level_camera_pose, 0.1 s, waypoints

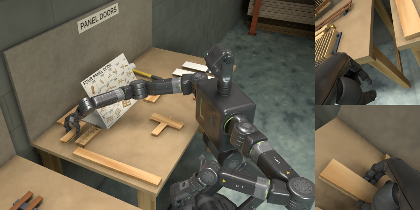R -446 1082 1308, 0 100 0, -90 0 44, 32, tips 15 23 124, 23 70 125, 6 70 125, -10 40 63, -21 39 56. L 98 1031 805, 0 100 0, 100 0 -3, 4, tips 15 -33 125, 16 -60 126, 7 -44 74, -10 -40 66, -22 -39 59. Base. Camera 1100, 1 57 82, 100 -1 0
R388770577500600500410500544032t500500500i500500500m500500500r500500500l500500500 L525758451500600500600500497004t500500500i500500500m500500500r500500500l500500500 B500500500

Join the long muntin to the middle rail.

R388763577500600500410500544017t503530490i498483496m500484495r500500496l500500497 L525758451500600500600500496004t500499500l501501500 B501500500
